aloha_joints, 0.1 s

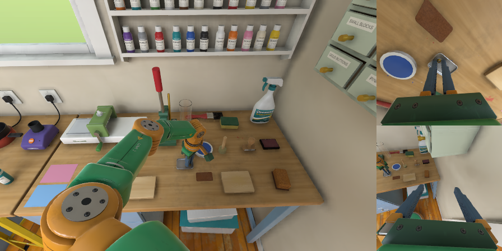R joints 87 103 -35 124 -62 81 7, 325 -260 437, 71 31 -64, 42 -91 3, 80. L joints 66 41 -97 50 -98 63 -74, 408 328 20, -2 13 -99, -100 -2 1, 11. Torso joints 944. Camera 113 55 637, 52 49 -70, 68 -73 0
[1.146, 0.714, -1.691, 0.879, -1.711, 1.103, -1.297, 0.14, 1.517, 1.803, -0.603, 2.166, -1.090, 1.411, 0.122, 1.00, 0.944]

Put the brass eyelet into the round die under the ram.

[1.174, 0.747, -1.693, 0.941, -1.719, 1.130, -1.271, 0.13, 1.519, 1.805, -0.603, 2.167, -1.087, 1.411, 0.121, 1.00, 0.944]
